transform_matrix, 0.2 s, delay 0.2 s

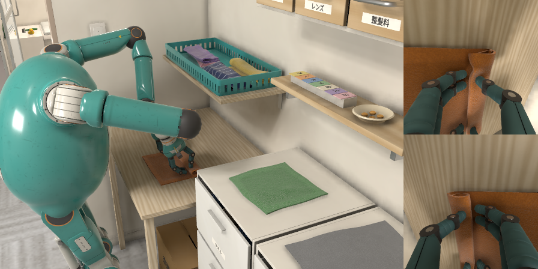R 420 -56 30, 42 2 -91, -91 1 -42, 15, tips 0 -17 146, 12 15 147, -12 15 146. L 421 98 31, 42 -3 -91, 91 1 42, 15, tips 0 17 146, 12 -15 146, -12 -15 147. Base. Camera -68 -1414 868, 34 83 -43, 92 -39 -3
right matrix: 0.004 -0.907 0.421 0.420 -1.000 0.007 0.025 -0.056 -0.025 -0.421 -0.907 0.030; gripper: 0.015; thumb: 0.000 -0.017 0.146; index: 0.012 0.015 0.147; middle: -0.012 0.015 0.146
left matrix: 0.005 0.909 0.417 0.421 0.999 0.009 -0.033 0.098 -0.034 0.417 -0.908 0.031; gripper: 0.015; thumb: 0.000 0.017 0.146; index: 0.012 -0.015 0.146; middle: -0.012 -0.015 0.147
base: 0.000 0.000 0.000

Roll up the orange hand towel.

right matrix: 0.002 -0.940 0.341 0.412 -1.000 0.008 0.028 -0.056 -0.029 -0.341 -0.940 0.031; gripper: 0.024; thumb: 0.000 -0.022 0.146; index: 0.012 0.020 0.147; middle: -0.012 0.020 0.147
left matrix: 0.002 0.942 0.336 0.413 0.999 0.009 -0.033 0.098 -0.034 0.336 -0.941 0.030; gripper: 0.024; thumb: 0.000 0.022 0.145; index: 0.012 -0.020 0.146; middle: -0.012 -0.021 0.147
